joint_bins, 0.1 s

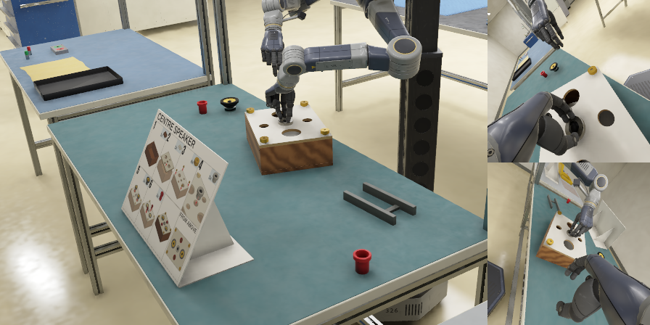R joints 30 63 -86 102 76 -63 -19, 383 35 1003, 0 0 -100, 7 100 0, 50, tips 14 14 124, 23 79 125, 6 80 125, -10 40 66, -22 39 59. L joints 96 61 -95 96 95 -73 -70, 366 331 942, 1 1 -100, -40 91 1, 25, tips 14 -25 124, 24 -65 125, 6 -65 125, -10 -40 66, -21 -39 60. Torso joints 671. Base. Camera 356 2092 1630, 8 -90 -43, -100 -5 -8

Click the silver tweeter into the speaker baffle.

128 128 128 128 128 128 128 134 128 128 128 128 128 128 128 128 128 128 128 128 128 128 128 128 129 129 130 129 127 130 127 128 135 129 128 119 128 128 120 129 128 128 128 128 128 128 128 128 128 128
